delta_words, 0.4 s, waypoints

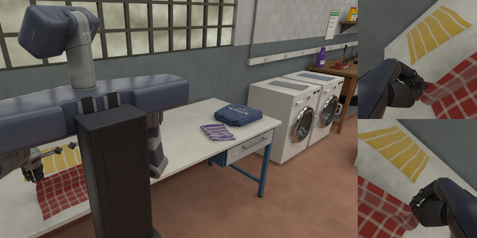R -460 695 1062, -4 100 5, -62 -7 78, 0, tips 17 50 121, 25 57 127, 3 51 124, -12 47 122, -27 49 109. L -635 695 916, -4 100 5, 62 7 -78, 0, tips 15 -52 120, 27 -53 125, 5 -53 126, -12 -48 122, -27 -50 109. Base. Camera 1611, 0 40 92, 100 0 0

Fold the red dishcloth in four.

R left 8 down 14 away 10 tipaway 0t503522487i495478490m501493496 L left 7 down 13 away 9 tipaway 0t504480488i493517492m501510495r500501500l500500500 B500500500
